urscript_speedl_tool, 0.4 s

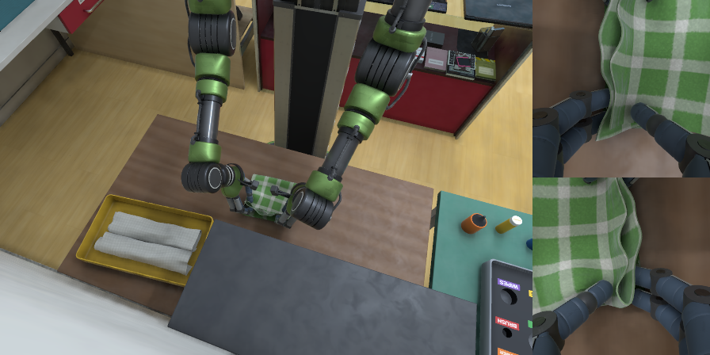R -77 870 389, 30 94 -18, -31 -8 -95, 14, tips 0 -16 145, 12 15 146, -12 14 147. L 30 873 355, -35 94 4, 32 8 94, 15, tips 0 17 146, 12 -15 146, -12 -15 147. Base. Camera 902, -2 88 48, 100 2 0

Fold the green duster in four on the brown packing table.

speedl(in_tool([0.015, 0.055, -0.044, -0.08, 0.00, -0.03]), a=5) # right
rq_move(208) # right
set_thumb([0.000, -0.007, 0.000]) # right
set_index([0.000, 0.006, -0.001]) # right
set_middle([0.000, 0.011, 0.001]) # right
speedl(in_tool([0.008, -0.052, -0.046, 0.07, 0.00, 0.03]), a=5) # left
rq_move(209) # left
set_thumb([0.000, 0.007, 0.000]) # left
set_index([0.000, -0.005, 0.000]) # left
set_middle([0.000, -0.009, -0.001]) # left
set_base([0.000, 0.000, 0.000])
